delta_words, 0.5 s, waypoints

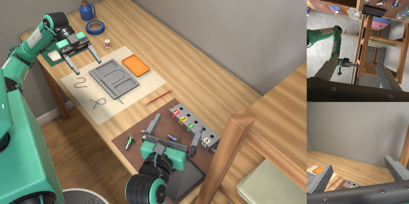R 74 627 411, 40 7 91, 91 -16 -39, 110. L -228 709 714, 60 36 -71, 76 1 65, 80. Camera 1922, 1 79 61, 100 -1 0

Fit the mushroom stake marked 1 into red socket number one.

R left 1 away 1 tipaway 0 L right 62 down 3 near 68 tipaway 8 ccw 3 tipleft 7 close 20
